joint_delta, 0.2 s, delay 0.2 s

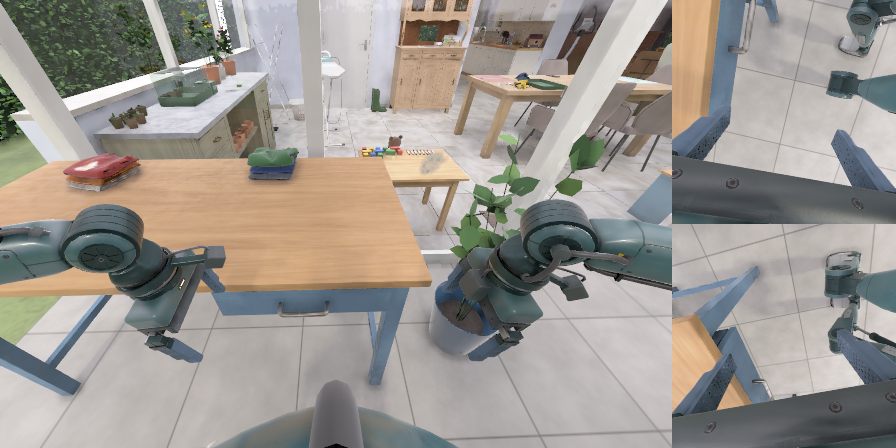R joints 88 69 -94 132 -92 76 -30, 344 -218 912, 5 18 -98, -100 -3 -6, 110. L joints 98 71 -105 134 87 -72 -25, 341 222 913, 10 -17 -98, -100 -3 -9, 110. Torso joints 367. Base. Head 0 39. Camera 115 0 1306, 78 0 -63, 0 -100 0

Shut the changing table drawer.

done
